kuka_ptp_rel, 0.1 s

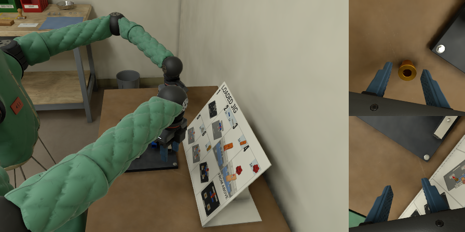R joints 125 62 -120 117 -75 84 100, 671 -349 133, 0 1 -100, 76 65 1, 50. L joints 96 32 -96 102 94 -86 -5, 762 37 37, 1 0 -100, -97 -25 -1, 50. Torso joints 535. Camera 518 -959 764, 20 77 -61, 97 -22 4

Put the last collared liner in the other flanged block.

L: GRIP(10.3)
